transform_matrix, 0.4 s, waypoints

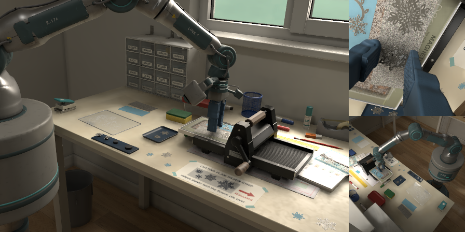R 224 -657 81, -9 4 -100, -91 41 10, 36. Base. Camera -864 -587 558, 93 5 -38, 7 -100 4
matrix: -0.410 -0.908 -0.087 0.224 -0.912 0.408 0.044 -0.657 -0.004 0.097 -0.995 0.081; gripper: 0.036
base: 0.000 0.000 0.000

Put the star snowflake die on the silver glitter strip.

matrix: -0.410 -0.908 -0.087 0.223 -0.912 0.408 0.042 -0.656 -0.003 0.097 -0.995 0.076; gripper: 0.033
